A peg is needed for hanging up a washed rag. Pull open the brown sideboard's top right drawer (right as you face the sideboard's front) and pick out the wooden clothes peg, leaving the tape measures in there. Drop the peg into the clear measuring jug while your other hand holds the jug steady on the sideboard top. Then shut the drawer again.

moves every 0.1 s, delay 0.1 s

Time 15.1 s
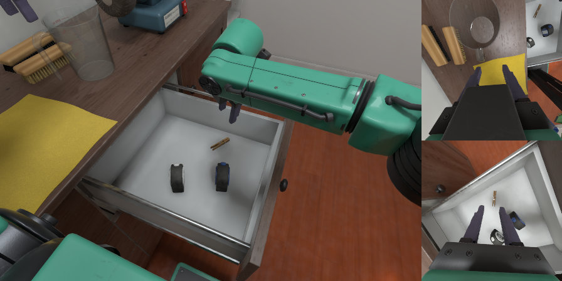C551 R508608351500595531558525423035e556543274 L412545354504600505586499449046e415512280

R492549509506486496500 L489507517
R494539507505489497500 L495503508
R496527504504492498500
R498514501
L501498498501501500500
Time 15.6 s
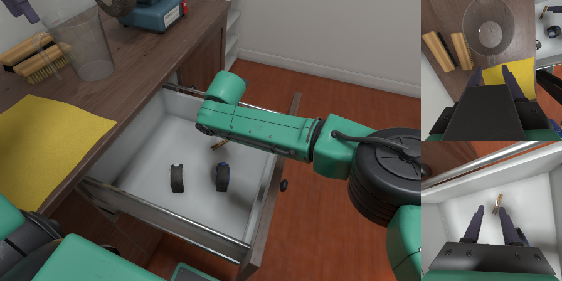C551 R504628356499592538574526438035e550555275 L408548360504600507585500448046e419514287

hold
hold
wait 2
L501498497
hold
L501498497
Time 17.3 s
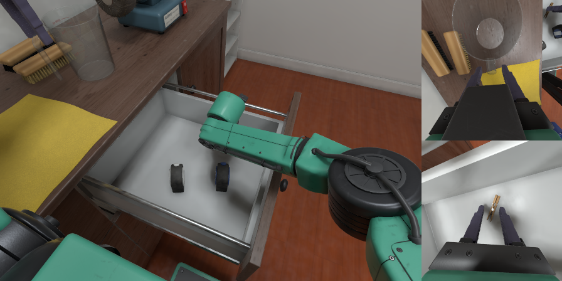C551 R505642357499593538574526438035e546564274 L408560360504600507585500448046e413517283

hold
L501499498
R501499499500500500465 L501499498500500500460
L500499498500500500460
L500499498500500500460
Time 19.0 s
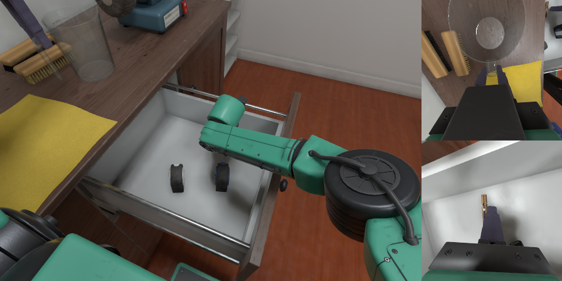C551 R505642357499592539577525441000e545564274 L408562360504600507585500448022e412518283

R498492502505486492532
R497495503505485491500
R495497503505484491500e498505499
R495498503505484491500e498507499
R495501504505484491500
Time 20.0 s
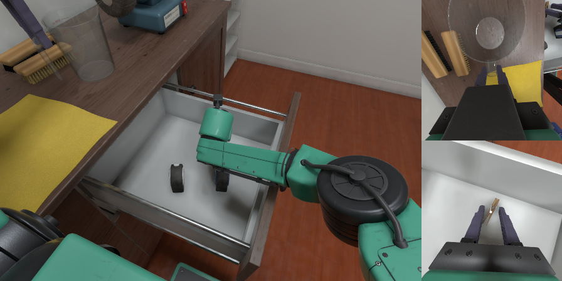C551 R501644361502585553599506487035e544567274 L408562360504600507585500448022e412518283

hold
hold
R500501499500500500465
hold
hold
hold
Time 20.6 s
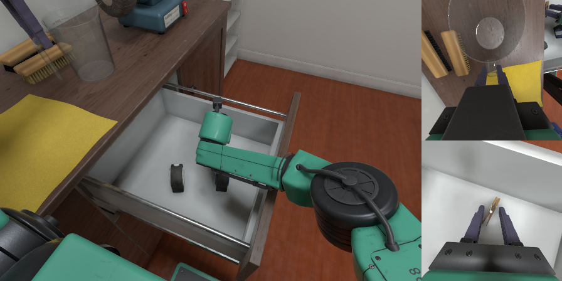C551 R502645361502585553599506487020e543569273 L408562360504600507585500448022e412518283

hold
hold
R501489499 L506499494
R500477499501500501500 L512499489
R500461499502498501500 L516499485
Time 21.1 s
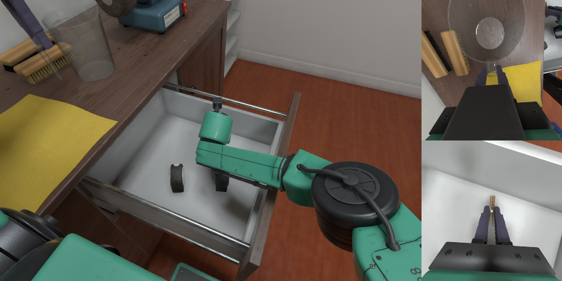C551 R501644361502585553599506487011e544569273 L409562360504600507585500448022e411518282

R500449500504496502500 L518499484
R500443501508493503500 L518499484
R498442501511490503500 L518499485
R498442501513489504500 L518499485
R497441502513489504500 L518499485
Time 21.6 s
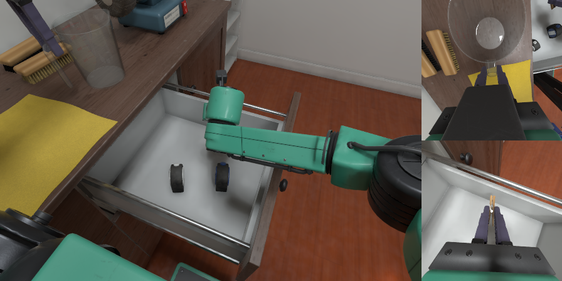C551 R501618362493578562599510498011e558556274 L417562352504600508585501448022e407518275

R495440502513488504500e523478492 L517499484e498497491
R493441501513488504500 L517499485
R487443500513488504500 L516499486
R480444501514488505500 L514499488
R473447500514488505500 L508499492
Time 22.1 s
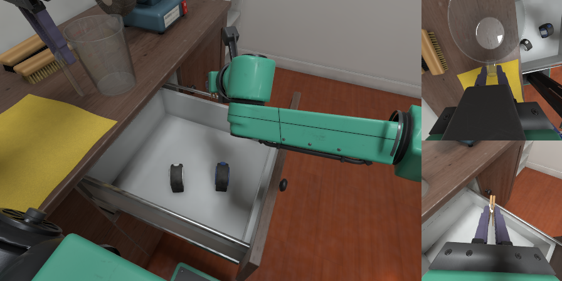C551 R497587363473560576596515522011e570546270 L426562345504600507585500448022e405517270

R468450499514488504500
R463452499514488504500
R462454499514488505500
R462455498514488505500
R461456498514488504500
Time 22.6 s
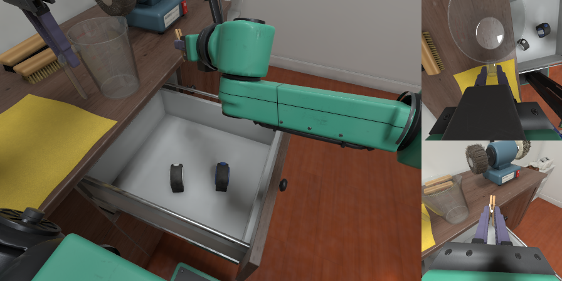C551 R481563363454540580589514544011e567542271 L428562343504600507585500448022e404517269

R460461498514489504500
R459468497514489504500
R459481496513489505500
R460493497512490504500
R464504497510492504500
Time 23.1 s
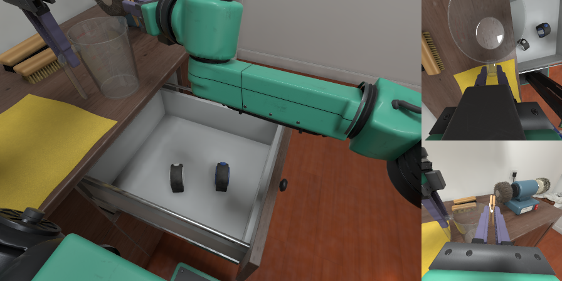C551 R457543362434514574575505566011e555546274 L428562344504600507585500448022e405517269

R469512497507494503500
R479516498504496502500
R488516498
R496510498
hold
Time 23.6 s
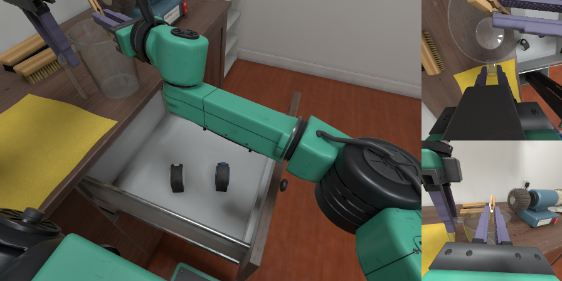C551 R443549362426504568568500574011e543560275 L429562343504600507585500448022e405517269

hold
hold
R500499499500500500521
hold
hold
hold
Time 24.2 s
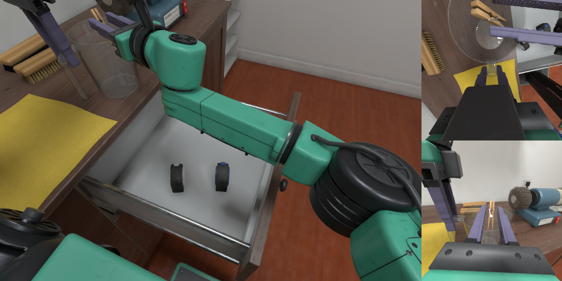C551 R442550362426504568568500574032e542561275 L429562343504600507585500448022e405517269

hold
hold
R509498492500500499496
R519497484499499498489
R531497475498498496500 L501499499
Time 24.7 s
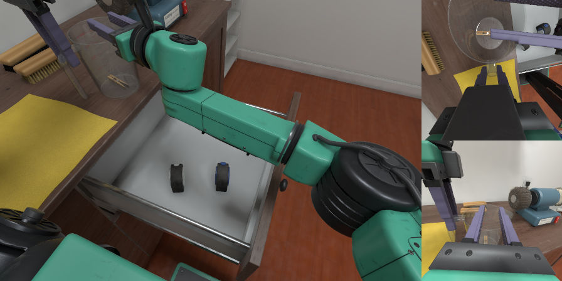C551 R443550361427504568568500574028e544561275 L429562343505600507585500448022e405517269

R539499469497497495497
R545506469496496494500
R546513472495495493497 L499499499
R547518474495494492500 L495499503
R547520475494494491500 L489499508
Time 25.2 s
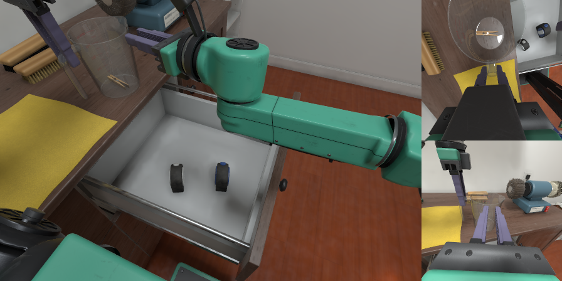C551 R464552347424515563564498577015e572550270 L428562344504600507585500448022e404517269

R547521476494494491500 L485499511
R548521477494495492496 L484499512
R548521476494495492500 L483499513
R548521476494494491500 L483499513
R548521476494494491500e512467466 L483499512
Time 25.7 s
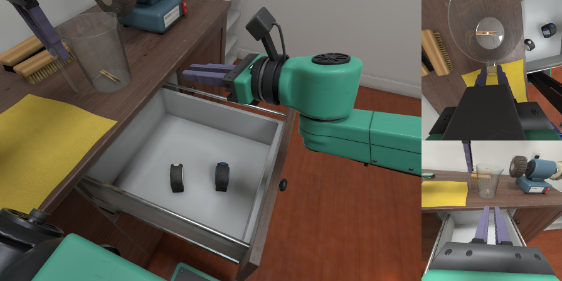C551 R489563334422532554556497583011e591536253 L420562350505600507585500447022e406518274

R548521476495495492497e508470467 L483499512
R548521476495495492500e505475469 L483499512
R549521476494495491500e505485473 L484499513
R549521476494494491500e508495476 L485499512
R549521476494494491494e512507478 L488499509501500501524
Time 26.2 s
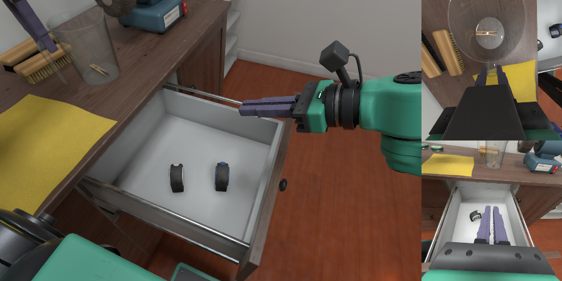C551 R512574323423546545549497587006e597524235 L412562357505600507585499447022e409519281

R549522476494494491500e514515479 L493499505
R548526476494495491500e513519481
R540535480495496493500e511524488 L500499499500500500500
R529544485496497495500e509528496
R516551492497498496500e507531504
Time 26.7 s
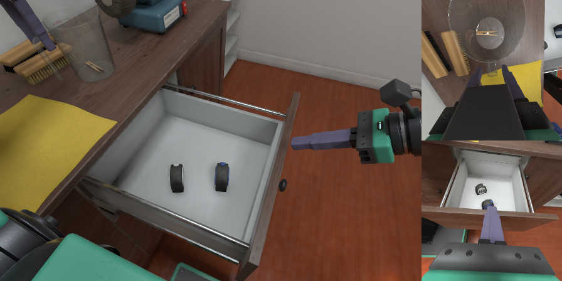C551 R539588311428561533540498591000e604533224 L407562360505600507585500447046e411519284

R505551498e504531510 L500498499
R493539503e500526515 L500490499
R482524506e499519515 L500481498
R474510509500500500500e496514519 L501472498
R468502512501500501500 L501467496500500500510
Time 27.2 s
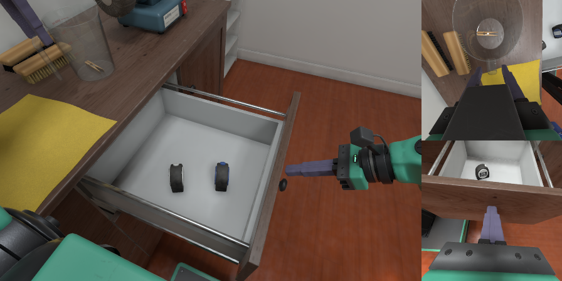C551 R539611310429564530538500592000e605547228 L407558360505600507585500447046e413517284

R460499516501500502500 L502467492
R455499518501500502500 L502469487500500500525
R453499518501500502500 L503472482
R454499518501500502500 L505474478500500500509
R455498518501500503500 L505479478
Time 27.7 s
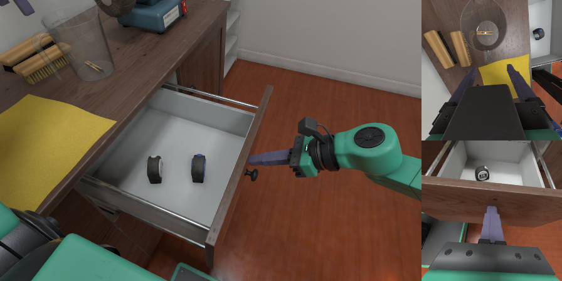C551 R518611319428562530538500592000e600550243 L409541355504600508585500447071e417512283

R455498518502501503500 L504485482
R455498518502501503500 L502492490
R455499518
R455499518501500502500e469505527
R456499518502500502500e468507524
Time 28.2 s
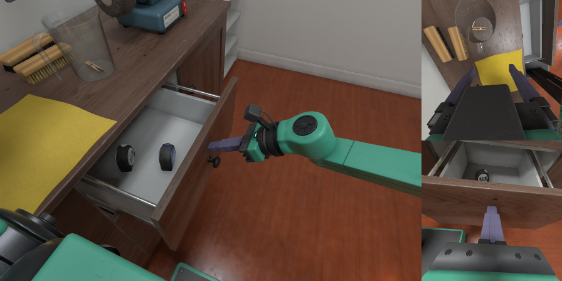C551 R494611329425558531538500592000e587554260 L411534348504600508585501447080e416510279

R456499518502500503500e467508520
R457499517e464510519
R458499517501501502500e464510515
R460499516501501502500e463510513
R466499513e466508510
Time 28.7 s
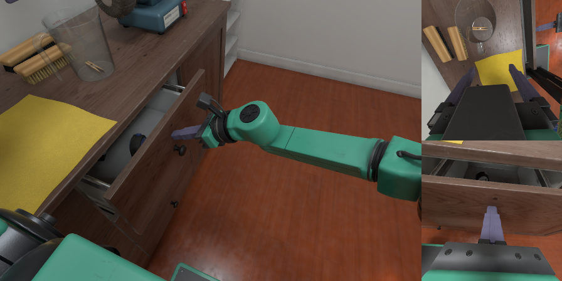C551 R471612339422554532538500592000e568559271 L411534348504600507585500447080e416510279

R473499510e471504507
R479499508
R483499507
R486499506
R490499504
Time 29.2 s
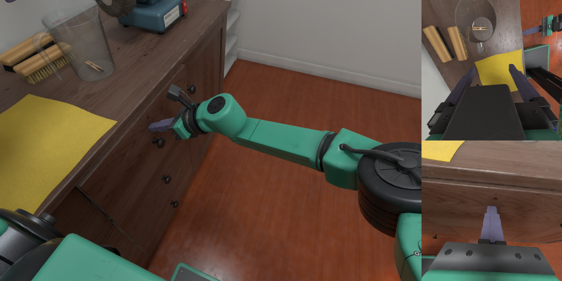C551 R456611345422554532538500592000e553561274 L411534348504600507585500447080e416510279

R495499501
hold
hold
hold
R507497497501500500512
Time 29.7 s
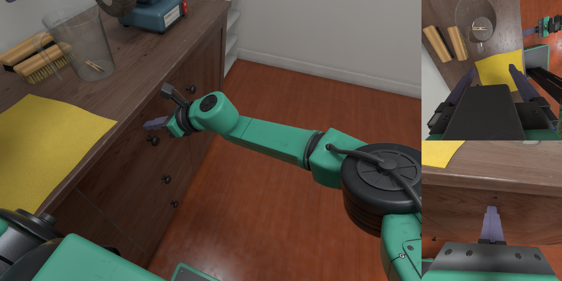C551 R454611346422553533539500592000e550561275 L411534348504600507585500447080e416510278

R515494493500500500540
R526490489
R533488485500500501538
R535487484
R534487485500499500512
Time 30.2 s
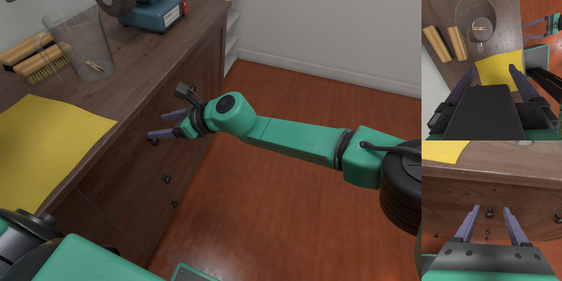C551 R464608342422553533539500592068e562558273 L411534348505600507585500447080e416510278

R527490488
R518493491
R509497495
hold
hold
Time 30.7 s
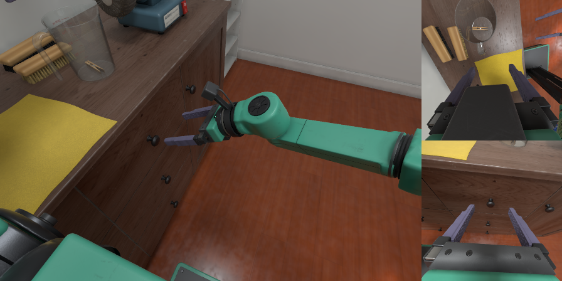C551 R476604337422553533539499592080e574554268 L411534348504600507585500447080e416510279

hold
hold
hold
hold
hold
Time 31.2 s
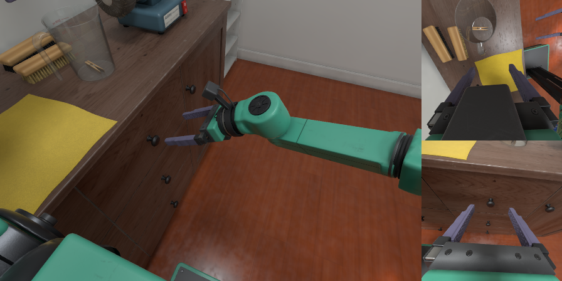C551 R476604337422553533538500592080e574554268 L411534348504600507585500447080e416510278

hold
hold
hold
hold
hold
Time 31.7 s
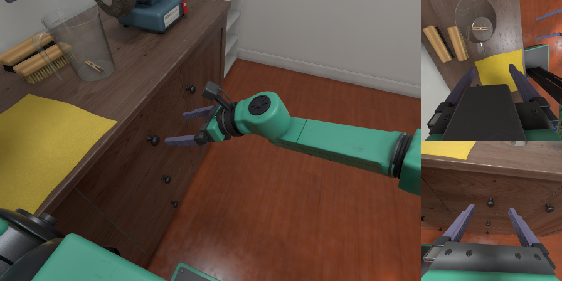C551 R476604337422553533538500592080e574554268 L411534348504600507585500447080e416510278

done
